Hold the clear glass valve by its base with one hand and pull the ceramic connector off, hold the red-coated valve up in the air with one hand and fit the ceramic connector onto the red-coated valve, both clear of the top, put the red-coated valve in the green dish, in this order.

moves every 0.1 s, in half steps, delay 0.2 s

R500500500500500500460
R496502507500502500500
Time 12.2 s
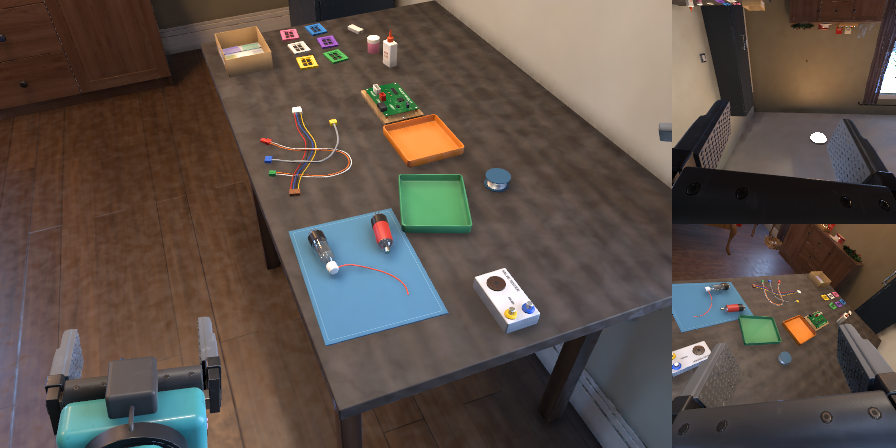C543 R596592399417525550527439575094 L453596316474516595404482477094

R489504521498506501500
R474508544494510502500
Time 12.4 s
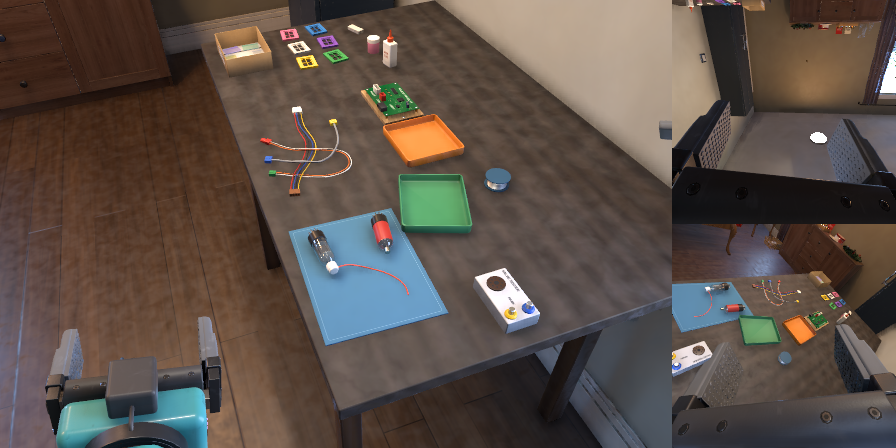C543 R596592400417525550527439575084 L453596316474516595404482477094

R461512564492516502500
R448518580490522503500
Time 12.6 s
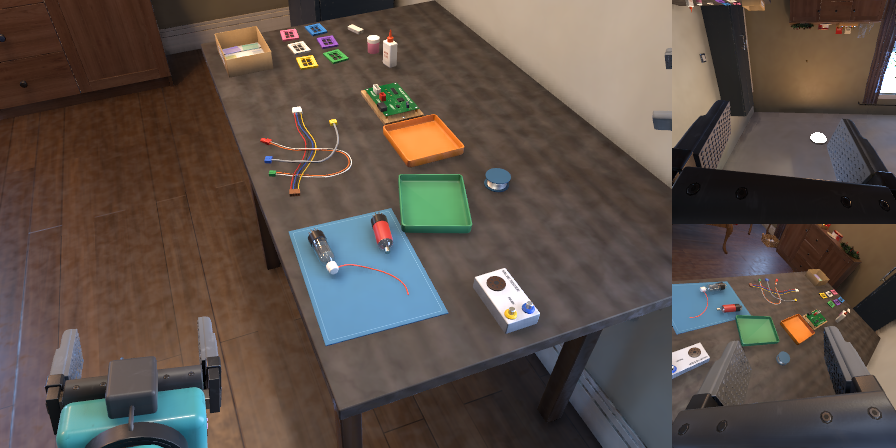C543 R594593403418525552529440574066 L453596316474516595404482477094

R439522584488524503500
R434524581486524504500
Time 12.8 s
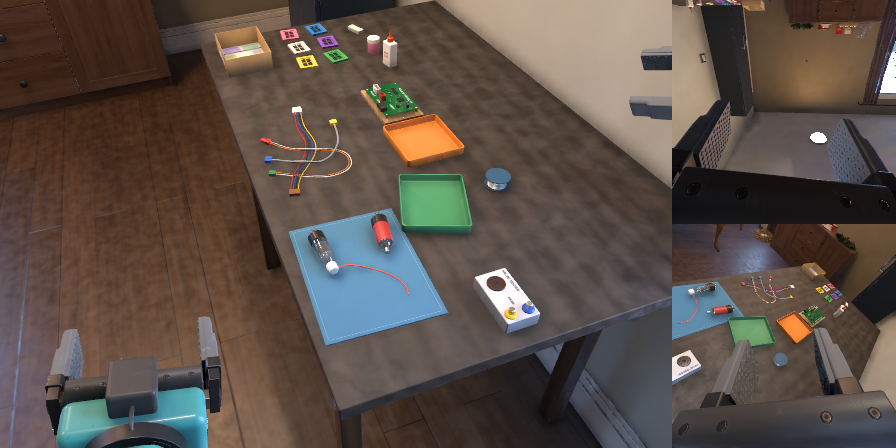C543 R589594410422526556534443574054 L453596316474516595404482477094

R432526580486524504500
R427530575485526504500
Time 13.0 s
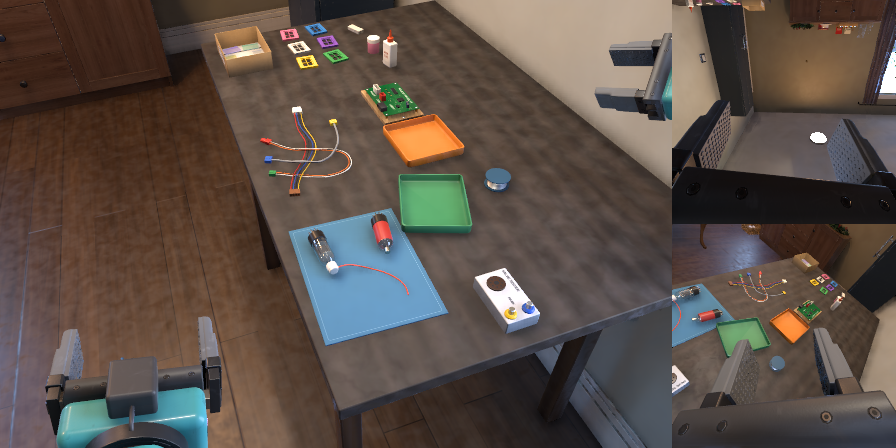C543 R581597422428529563543448574054 L453596316474516595404482477094

R424532565484526502500
R418536559484526502500
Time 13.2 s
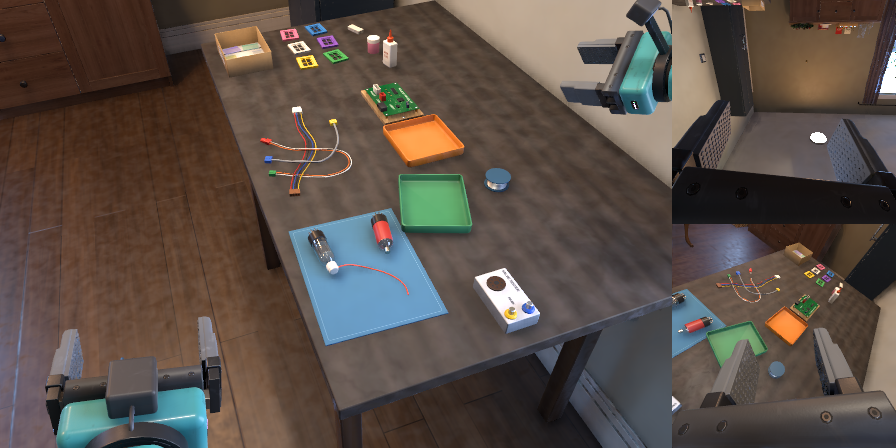C543 R573601430433532567550453572054 L454596316474516595404482477094

R415538553483526505500
R413540546481524505500
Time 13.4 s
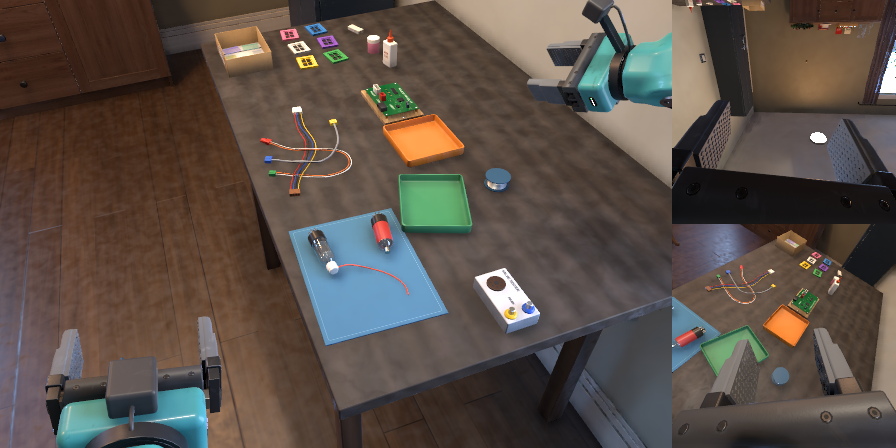C543 R564605436440535571557457570054 L453596316474516595404482477094

R410542536481524505500
R408546526478524504500
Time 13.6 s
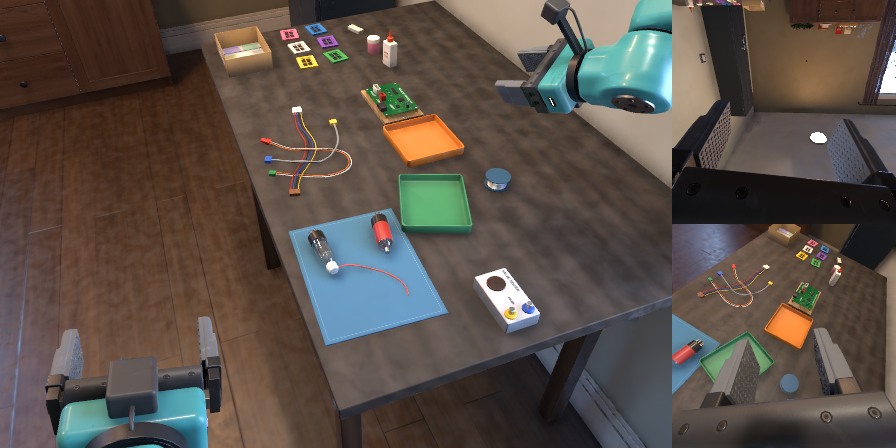C543 R557608440444538573563462568054 L453596316474516595404482477094

R408548518478524504500
R407548510480522503500
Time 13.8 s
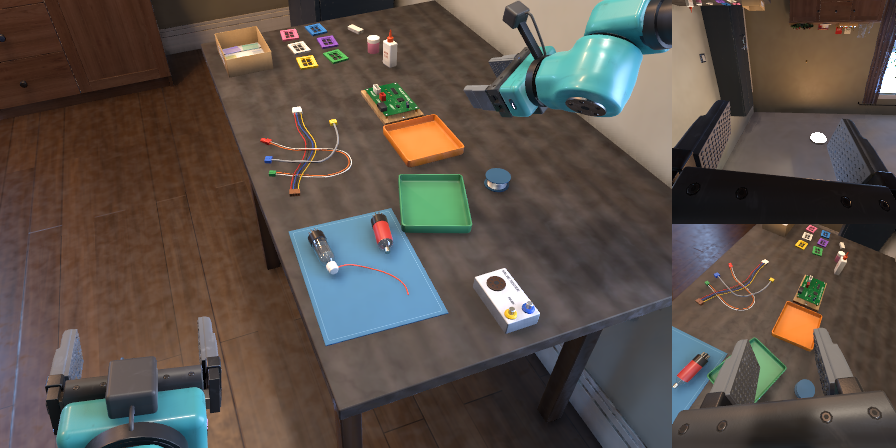C543 R548613443450543575569468565054 L453596316474516595404482477094

R407550499480520503500
R408550489478520504500
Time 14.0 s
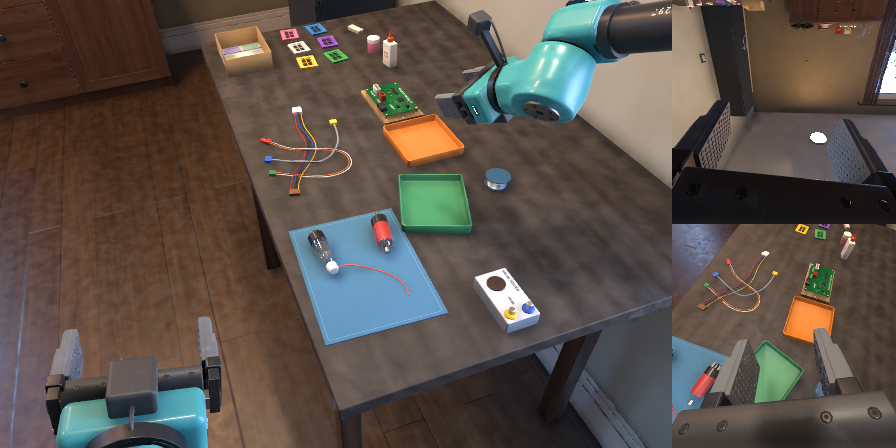C543 R535620445457550575576476560054 L453596316474516595404482477094

R409552482478518502500
R410552474478518502500
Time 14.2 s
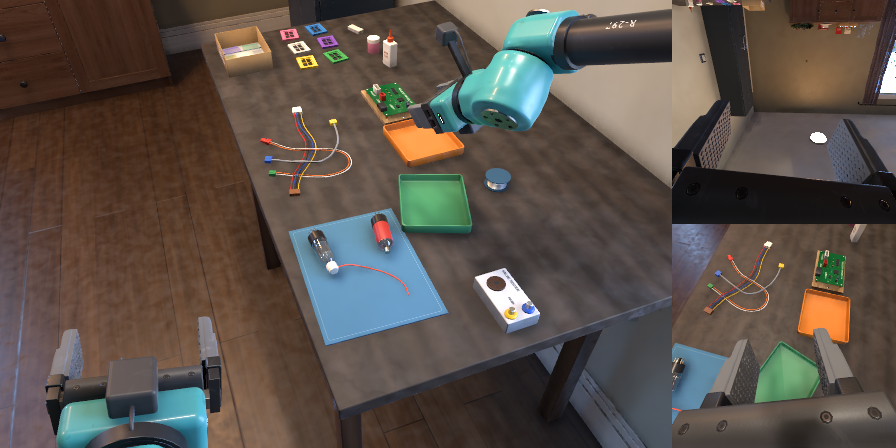C543 R525625444462556573581482556054 L453596316474516595404482477094

R413554467478516502500
R413554459478516502500
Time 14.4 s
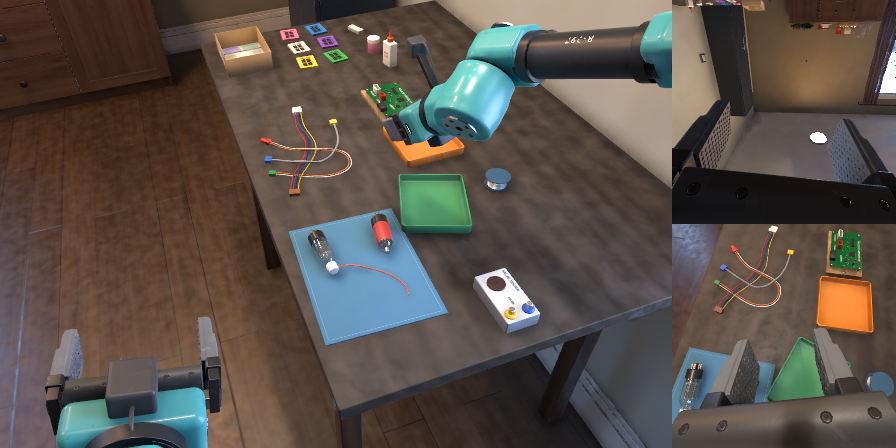C543 R516631441466562571584487552054 L453596316474516595404482477094

R418554453477514500500
R422550448479514499500
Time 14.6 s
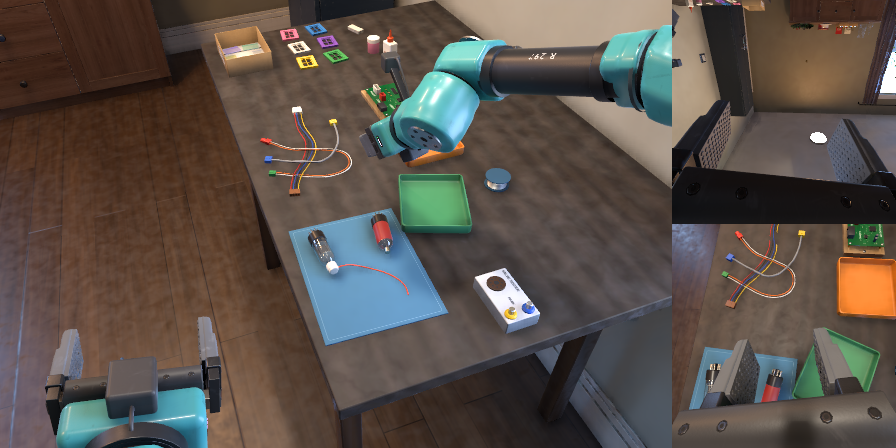C543 R506637437470568567587492548054 L453596316474516595404482477094

R424550445479514499500
R430550446481510499500
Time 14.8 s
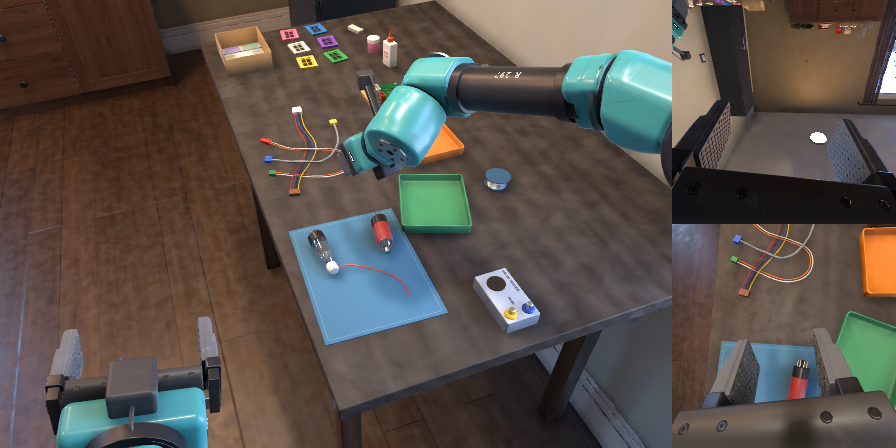C543 R498643431473573563590495544054 L454596316474516595404482477094

R442552451483508498500
R455556464487506499500
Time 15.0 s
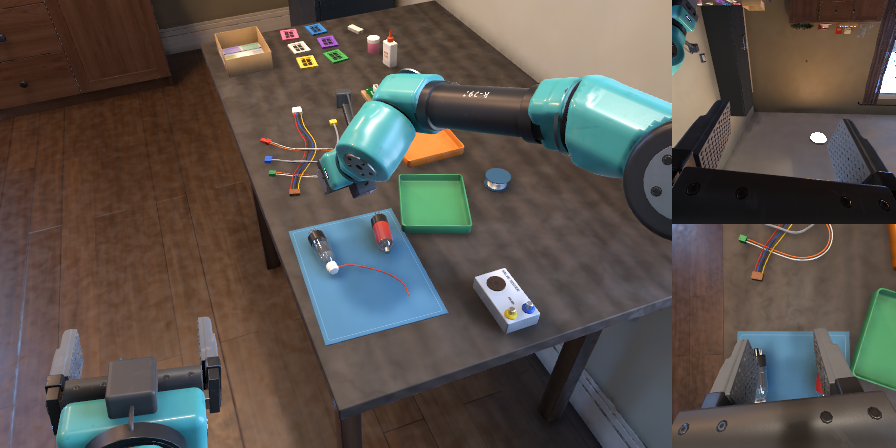C543 R491647426476577559591497541054 L453596316474516595404482477094

R473558482494504500500
R487550499
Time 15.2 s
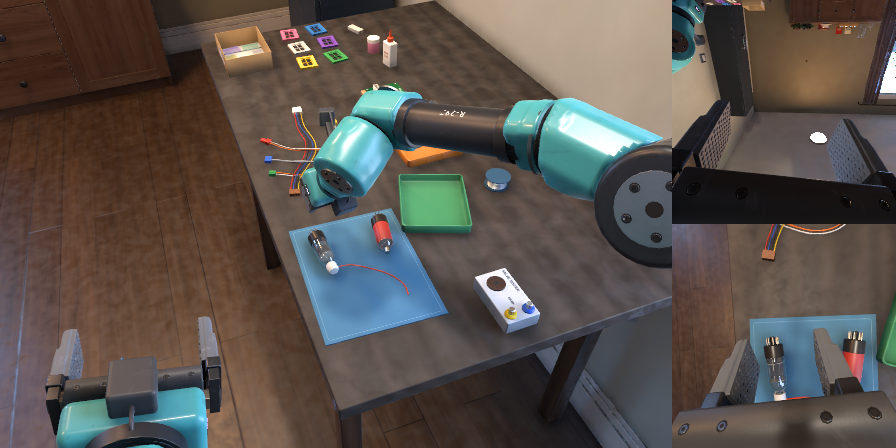C543 R484654421478581554592499538054 L453596316474516595404482477094

R495536503498500501500
R499520504
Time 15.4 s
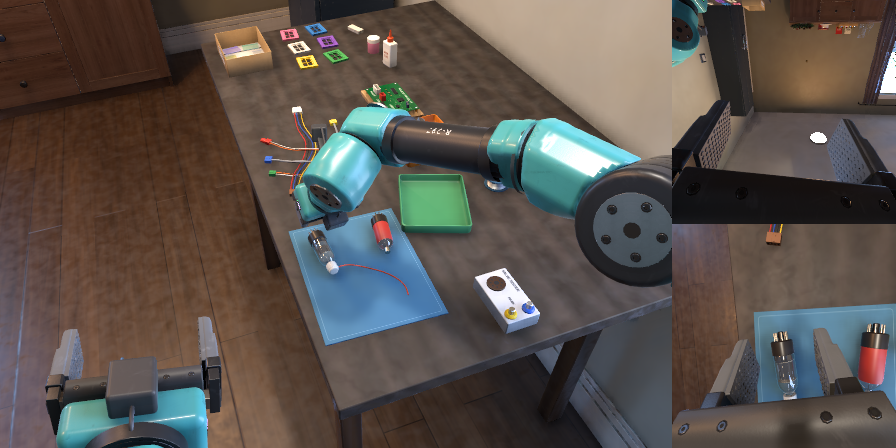C543 R483659420479582554593499537054 L453596316474516595404482477094

hold
hold
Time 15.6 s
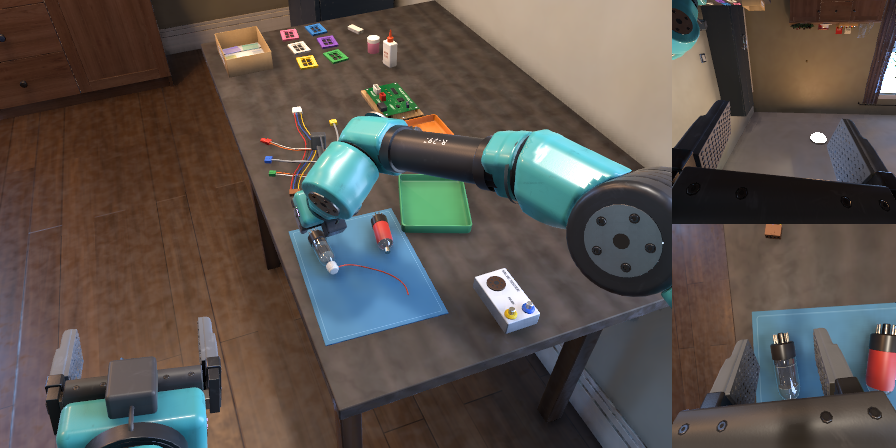C543 R483662421479582553593500537054 L453596316474516595404482477094

hold
hold
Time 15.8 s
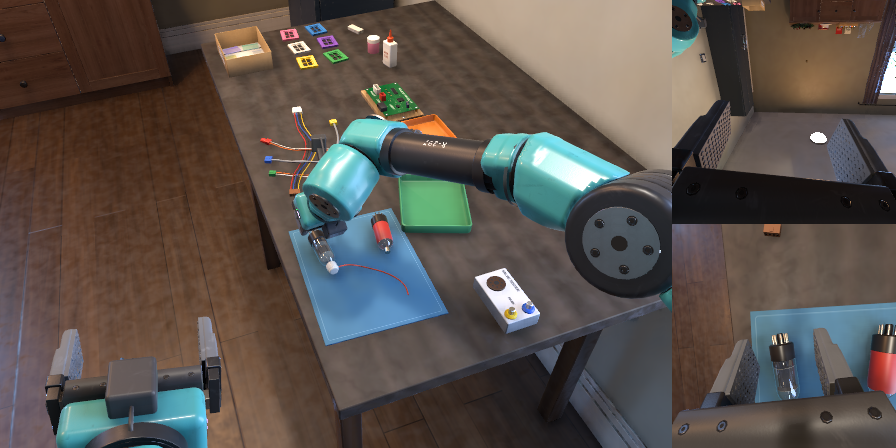C543 R483662421479582553593500537054 L453596316474516595404482477094

R498506501
R496512501
R494522502
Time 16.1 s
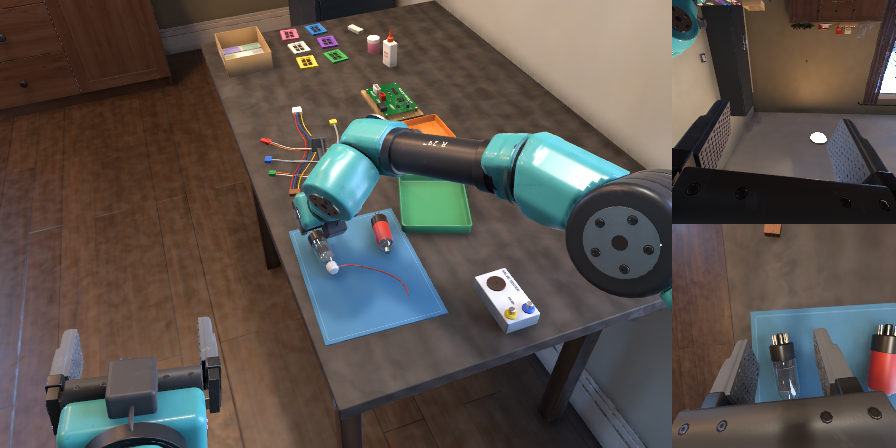C543 R483662421478582553593500537054 L453596316474516595404482477094

R493528504
R493536504
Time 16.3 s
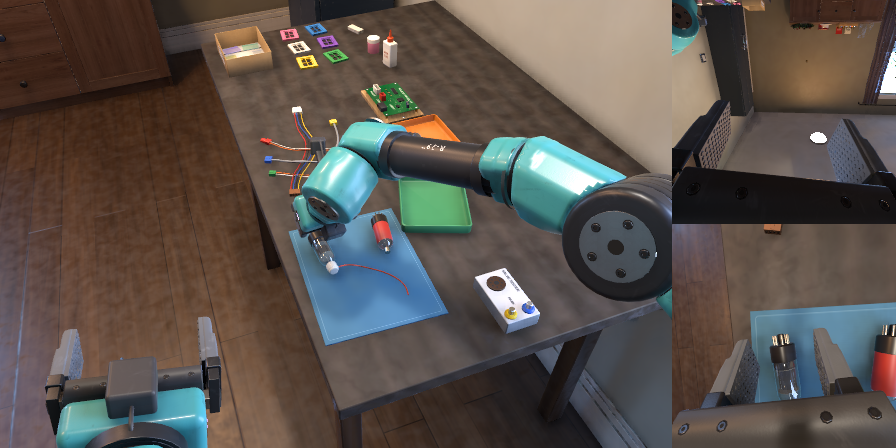C543 R482665421478582553593500537054 L453596316474516595404482477094

R493534504
R494526502
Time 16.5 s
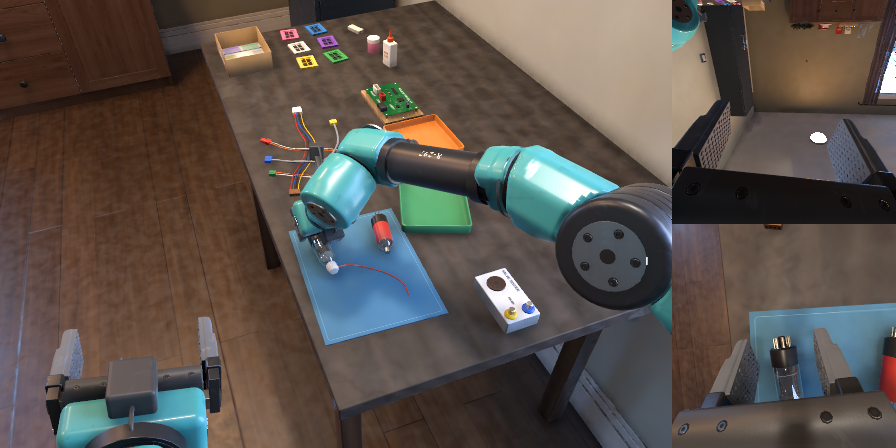C543 R481669421479582553593500537054 L453596316474516595404482477094

R496516501
R498508501
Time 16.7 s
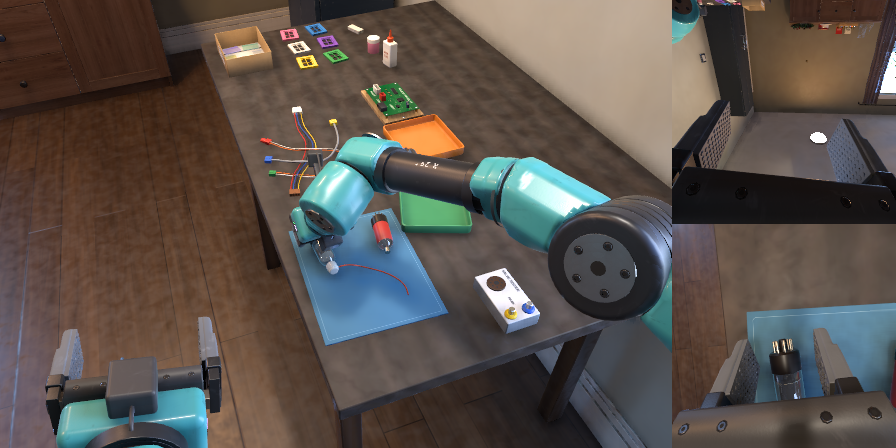C543 R481671422479582553593500537054 L453596316474516595404482477094

hold
hold
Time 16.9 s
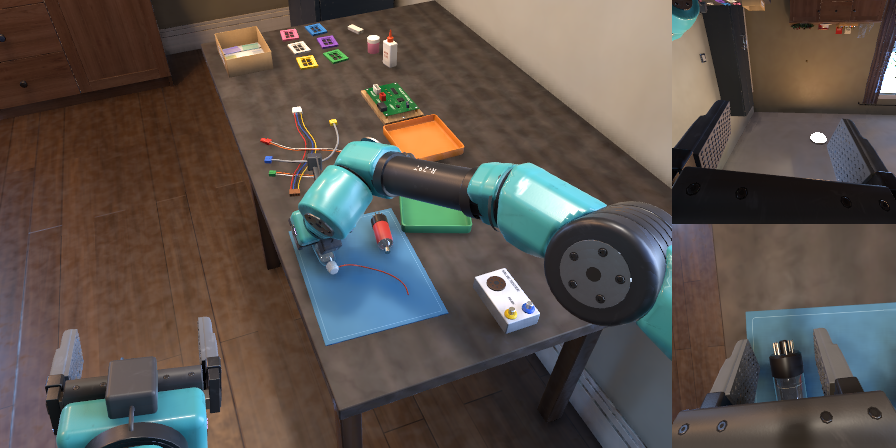C543 R480673422478582553593500537054 L453596316474516595404482477094

R500500500500502500460
R500500500500502500460
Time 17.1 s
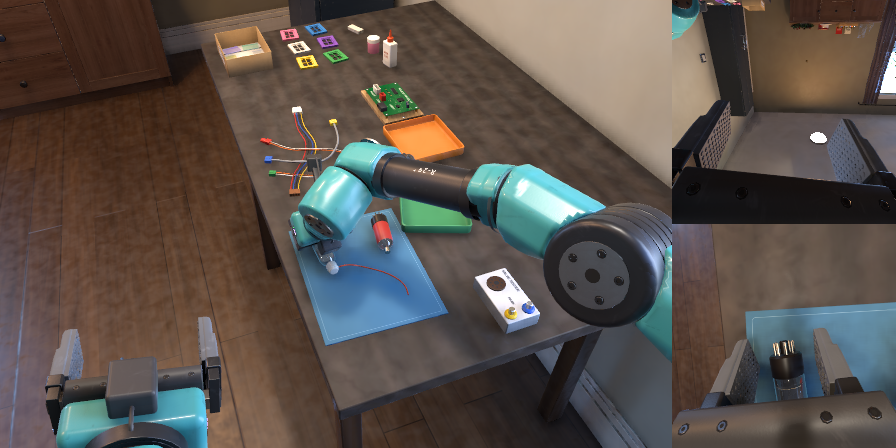C543 R480673422478582553593500537054 L453596316474516595404482477094

R500500500500500500460
R500498500500500500460
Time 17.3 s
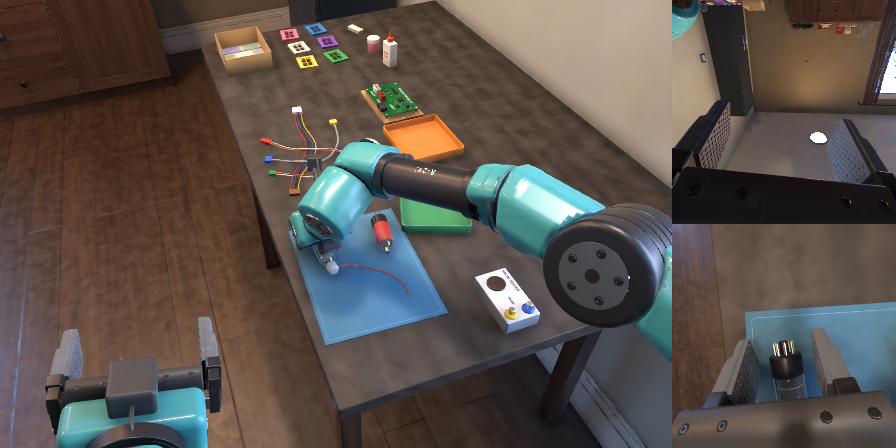C543 R480673422479582553593500537047 L453596316474516595404482477094

R500500500500500500466
R500500500
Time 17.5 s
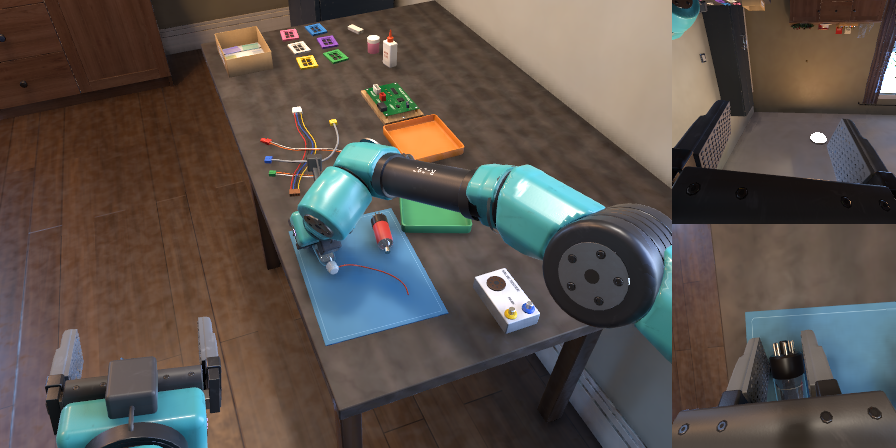C543 R480673422479582553593500537029 L453596316474516595404482477094

hold
hold
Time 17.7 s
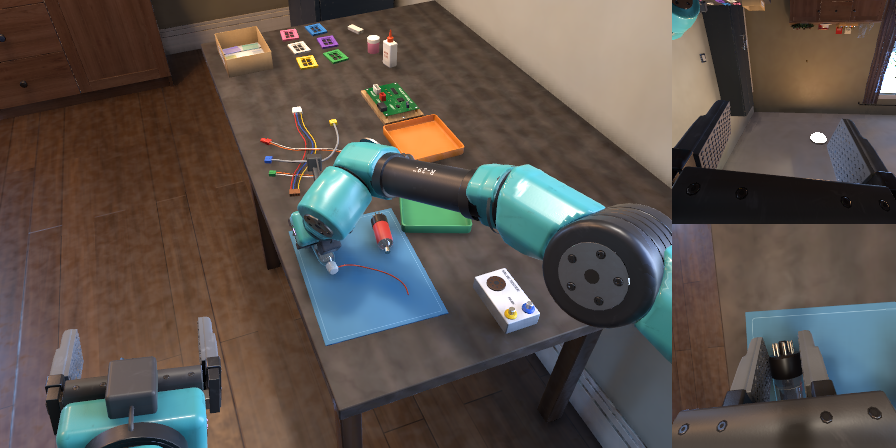C543 R480673422479582553593500537029 L453596316474516595404482477094

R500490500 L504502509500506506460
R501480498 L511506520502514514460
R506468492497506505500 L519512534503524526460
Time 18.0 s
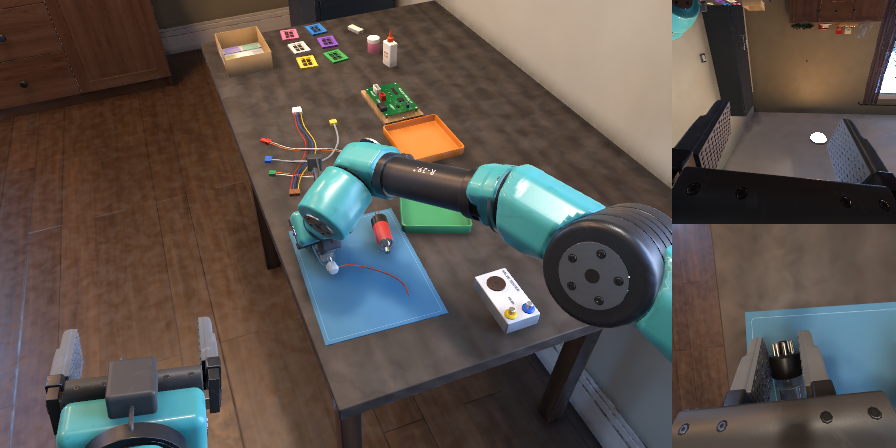C543 R480672422479582554593500537029 L454597317476516596404480479094

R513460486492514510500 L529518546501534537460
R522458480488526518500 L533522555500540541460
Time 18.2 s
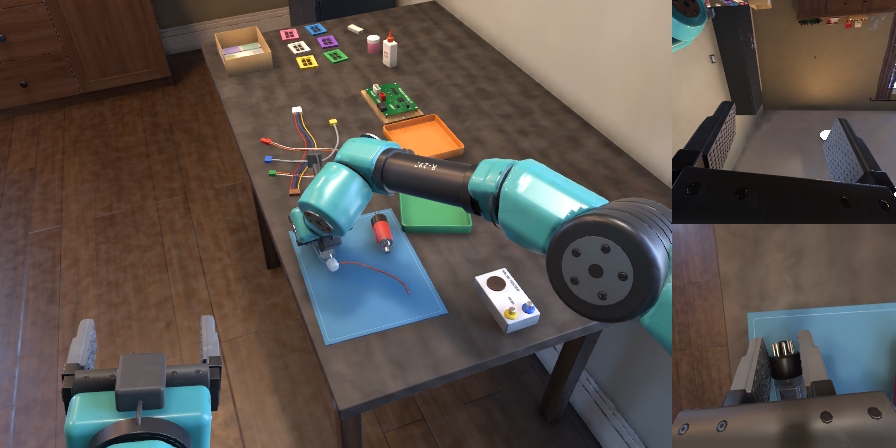C543 R481669421479582553594502535030 L456598320482513598405472487076

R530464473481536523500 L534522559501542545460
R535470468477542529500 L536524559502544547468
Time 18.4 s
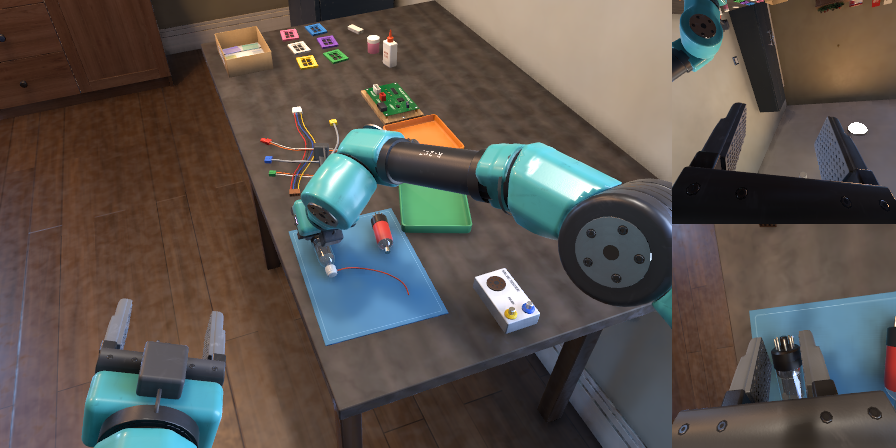C543 R483664419478583552596509526030 L459600326495511599410457500058

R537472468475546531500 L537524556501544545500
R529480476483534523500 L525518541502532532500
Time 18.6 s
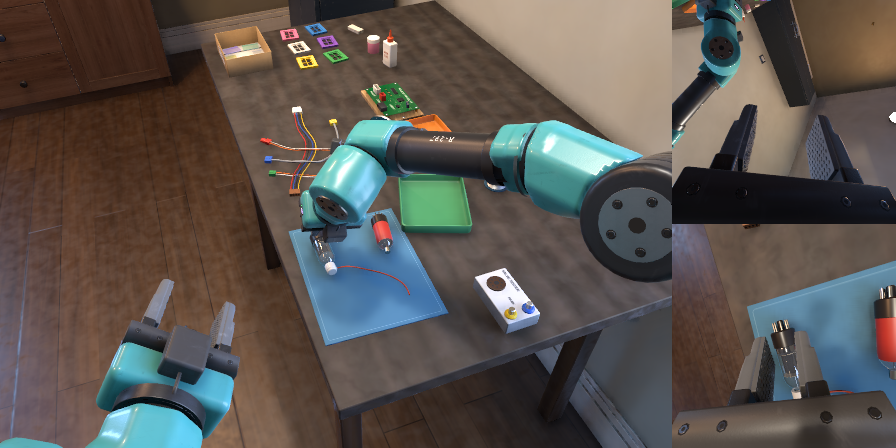C543 R486661416478584550597517515019 L462602331506510599417445510045

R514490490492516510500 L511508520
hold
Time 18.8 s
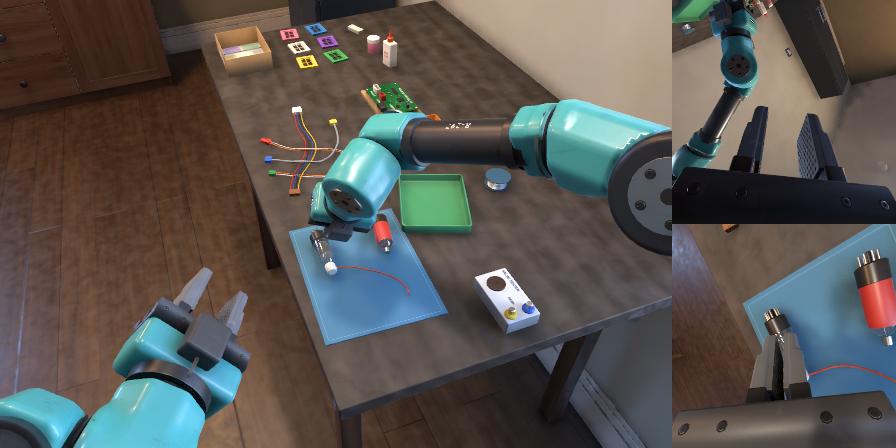C543 R490658413476585546595530495000 L467605337521511597431431523026

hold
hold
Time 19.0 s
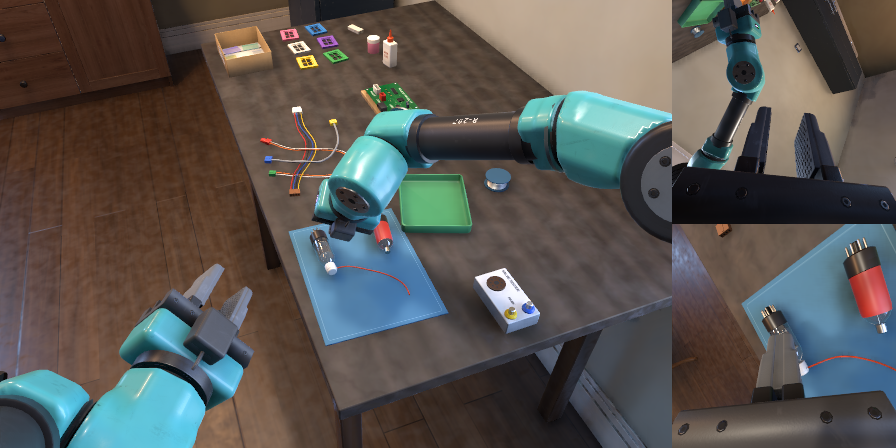C543 R490658412476585546595531493000 L467605338522511597432431523026

R497502503501496498540 L500500500500500500500
R493504506504492493540
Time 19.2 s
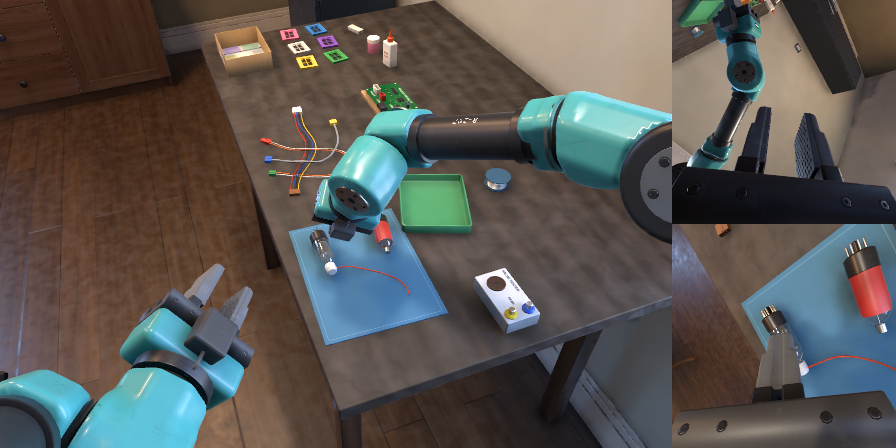C543 R491658413476585546595531493000 L467605338522511597432431523026

R488506511507486488540
R483508515512480482540
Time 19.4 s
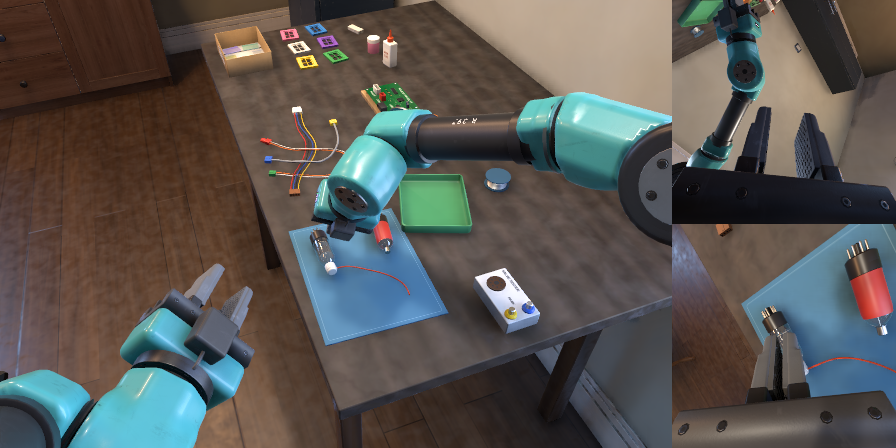C543 R490658413476585546596529496013 L467605338522511597432431523026

R476514519515474478532
R473512522517472477500
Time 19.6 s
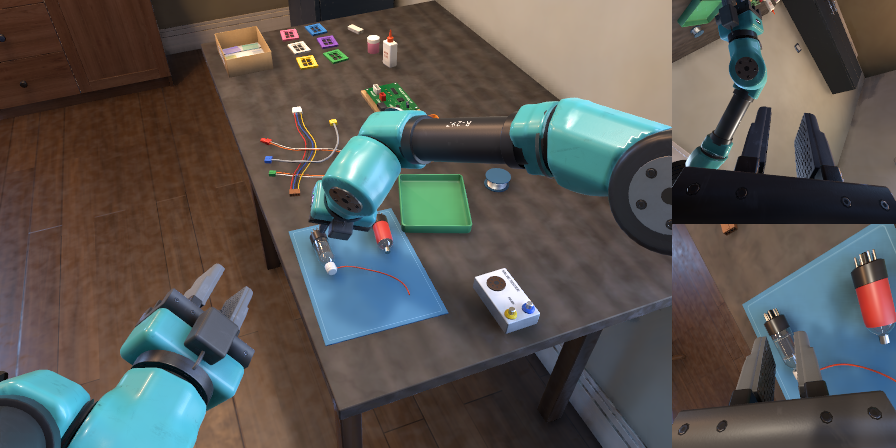C543 R488659415478585548597522504031 L467605338522511597432431523026

R477514523515474478500
R482510519513478480500
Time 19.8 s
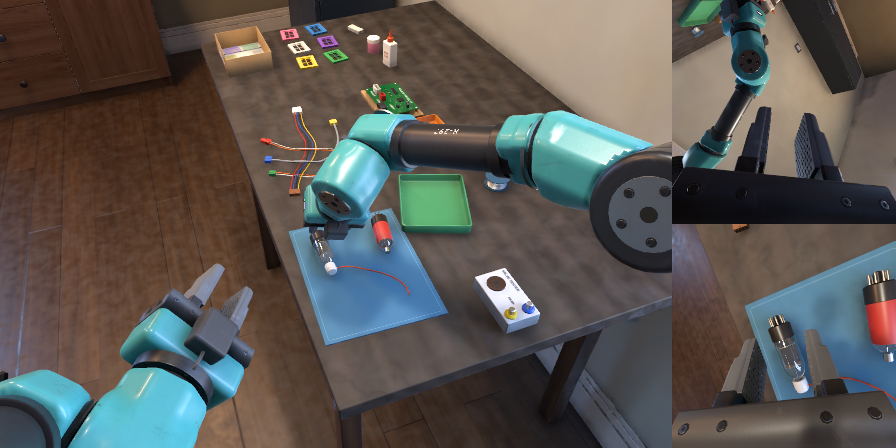C543 R485661417481584551598513516049 L467605338522511597432431523026

R487508514511484485500
R491504506506490492500
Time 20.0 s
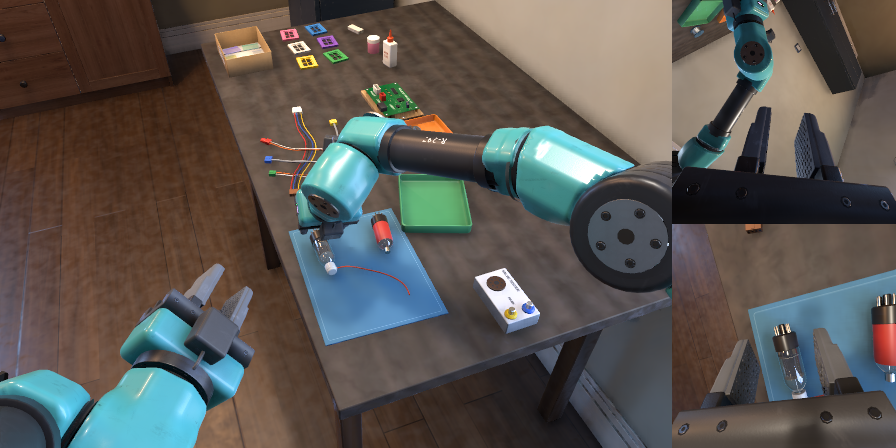C543 R483662419483583553597505525054 L467605338522511597432431523026

R495502503503494497500
hold
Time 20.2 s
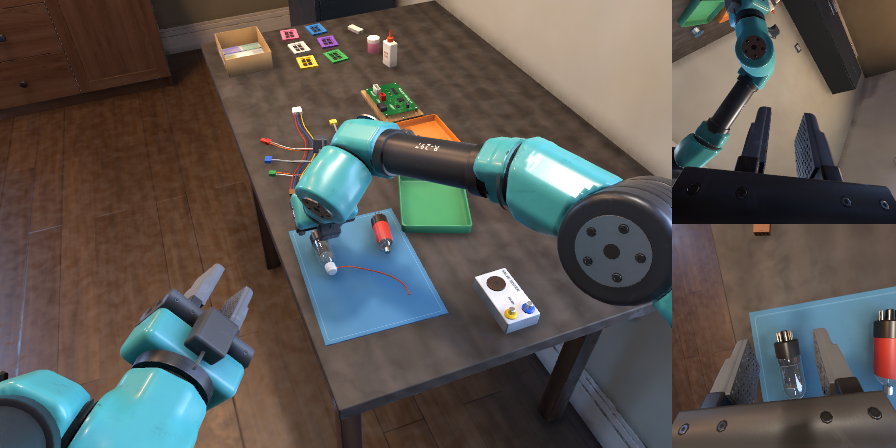C543 R482662420483582554596501528054 L467605338522511597432431523026

hold
hold
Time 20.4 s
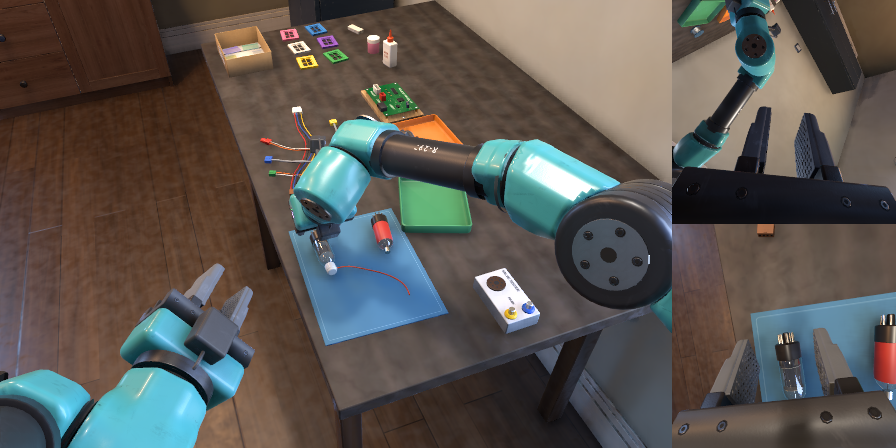C543 R482663420483582555595500530054 L467605338522511597432431523026

R500506500
R499512502
R499524504
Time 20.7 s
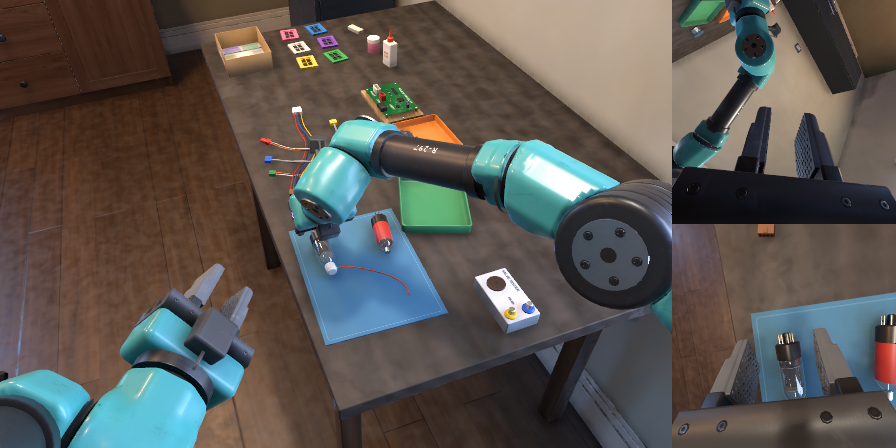C543 R482663420483582555595500530054 L467605338522511597432431523026

R499530504
R500534506
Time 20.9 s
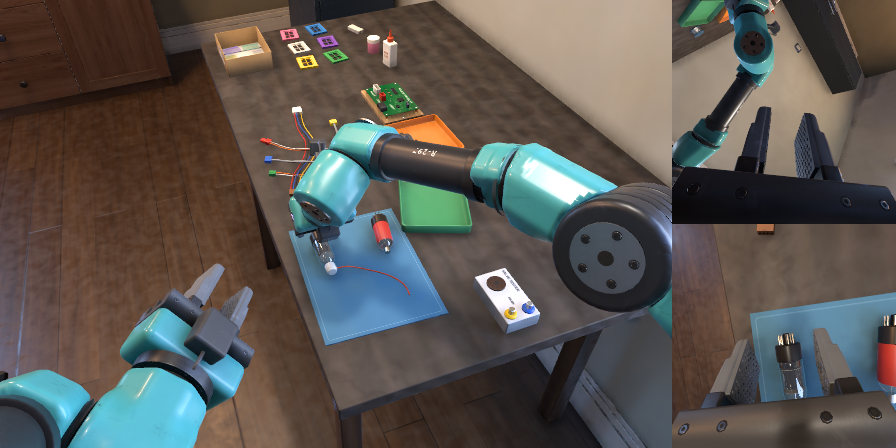C543 R482665420483582555595500530054 L467605338522511597432431523026

R499534504
R499526504
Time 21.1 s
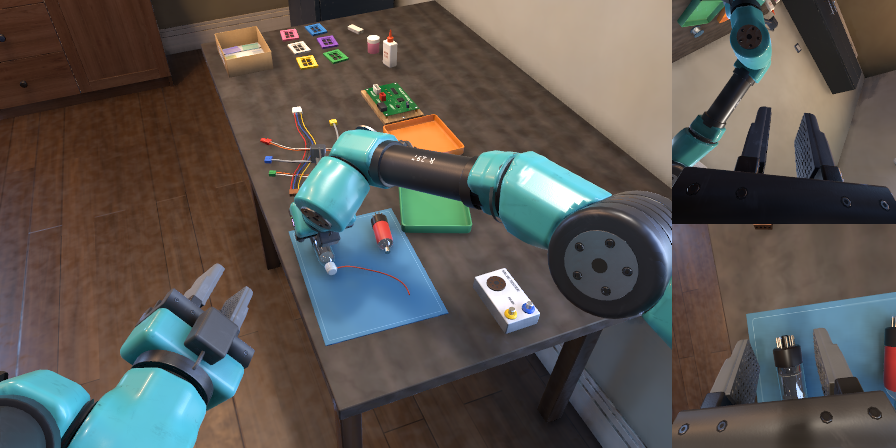C543 R482668421483582555595500530054 L467605338522511597432431523026

R499514502
R500508500
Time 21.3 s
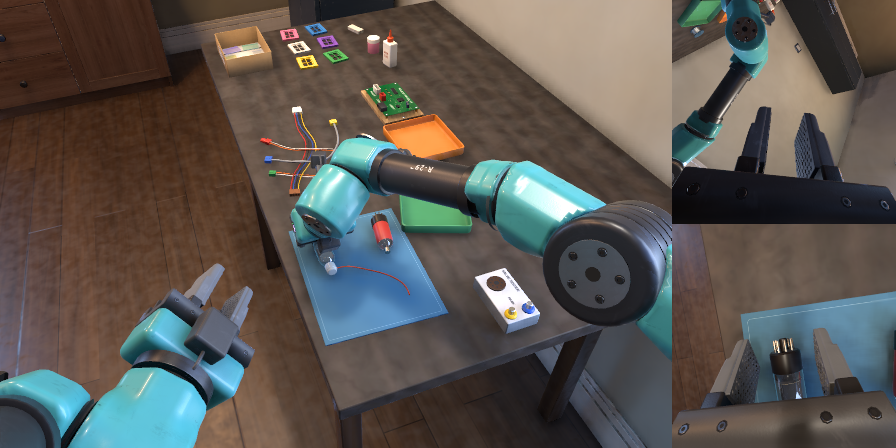C543 R482672421483582555596500530054 L467605338522511597432431523026

hold
hold
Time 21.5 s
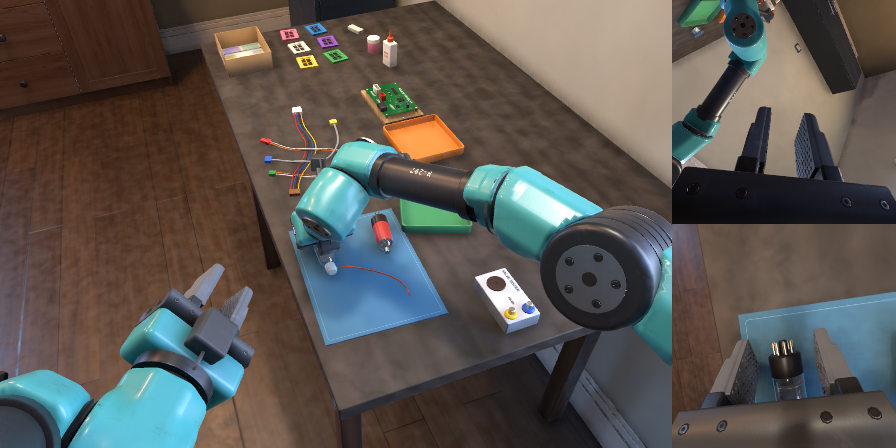C543 R482673422483582555595500530054 L467605338522511597432431523026

R500500500500500500460
R500500500500500500460
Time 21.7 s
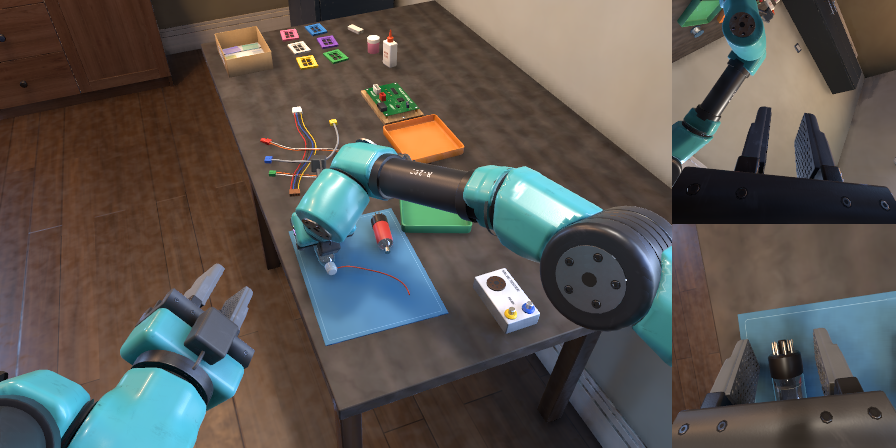C543 R482673422483582555596500530054 L467605338522511597432431523026

R500500500500500500460
R500500500500500500460
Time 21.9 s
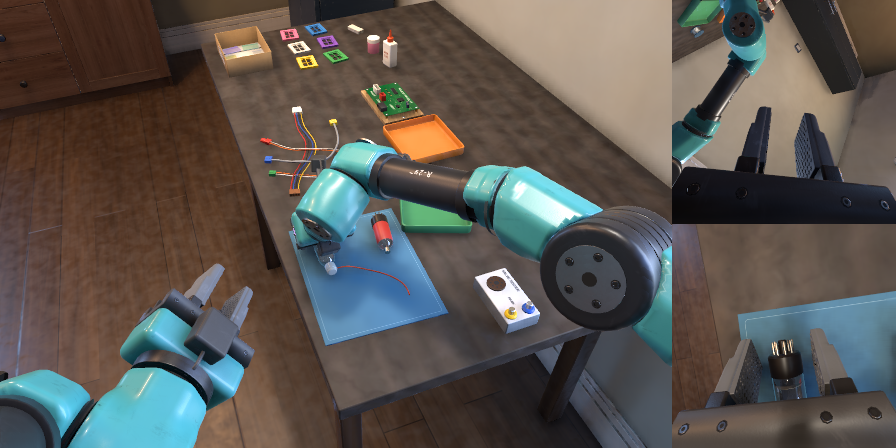C543 R482673422483582555596500530044 L467605338522511597432431523026

hold
hold
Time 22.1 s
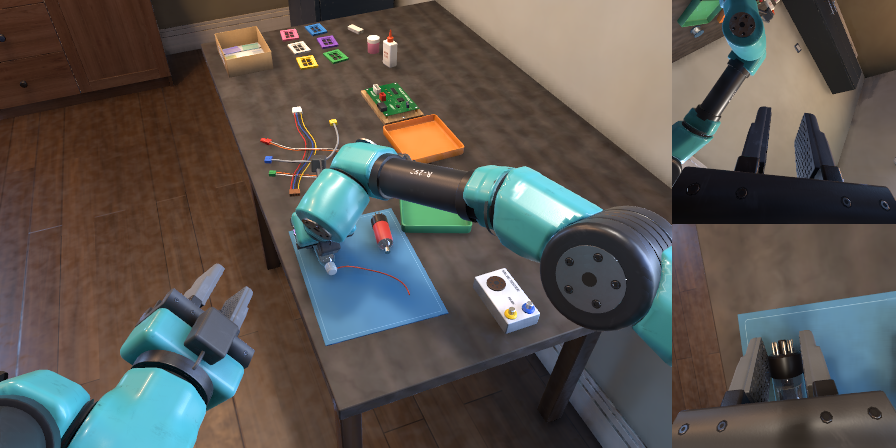C543 R482673422483582555596500530029 L467605338522511597432431523026

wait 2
R500490500 L504504507500506506500
R501480498 L511508518502512514500
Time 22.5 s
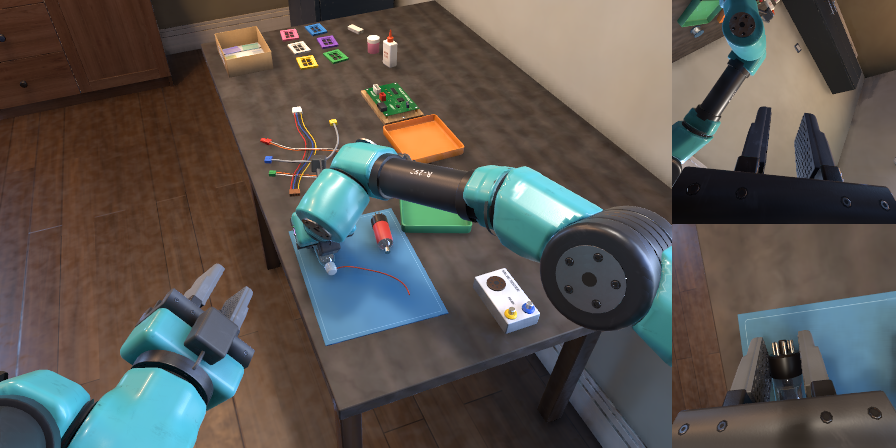C543 R482673422483582555596500530029 L467605338522511597432431523026

R504468493497506505500 L520514530502522524500
R511462487494512510500 L527518540500532533500
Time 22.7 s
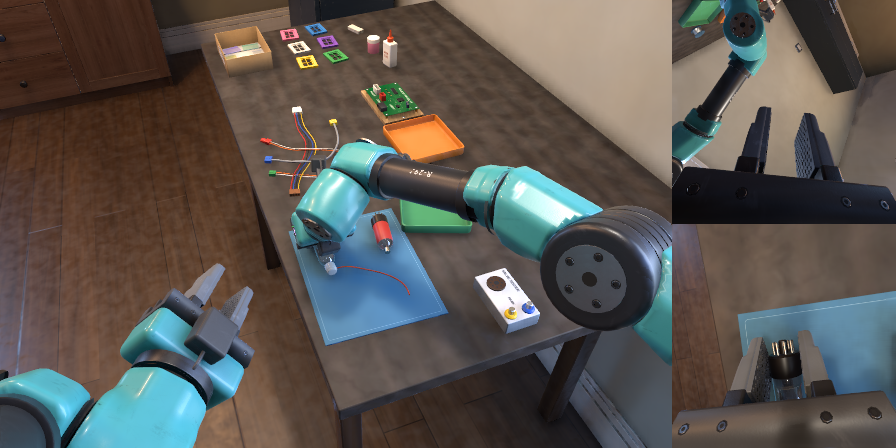C543 R482672422483582555595500530029 L467605338523512597433430525026

R522458480488522518500 L532522550500538541500
R528462474483532523500 L533524554501542543500
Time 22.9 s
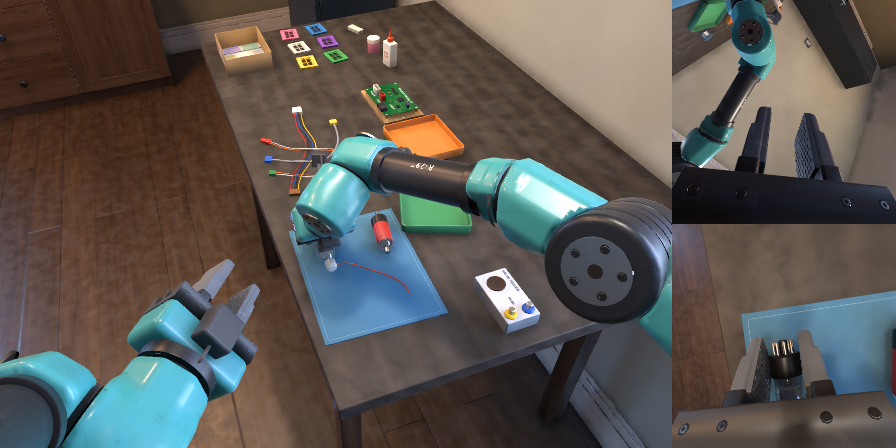C543 R482668421482582554596503527029 L470607342532514594445422530026

R534466471478540528500 L533526554501542545500
R535472468476544533500 L533526554501540545500
